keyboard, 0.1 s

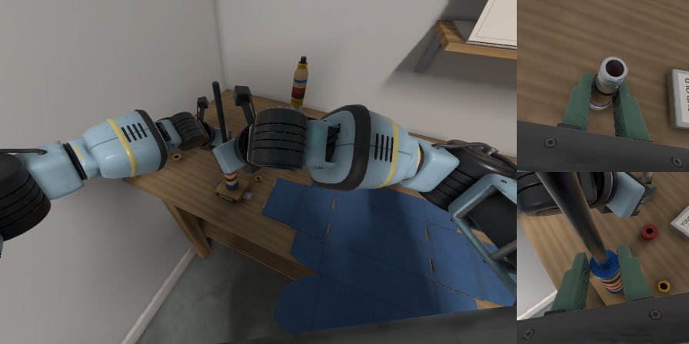R -71 306 330, -47 65 60, 78 -1 62, 29. L -113 426 531, 28 64 71, 93 0 -37, 22. Base. Head -6 49. Camera 1259, 0 75 66, 100 0 0

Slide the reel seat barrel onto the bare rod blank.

R> z14 L> x5
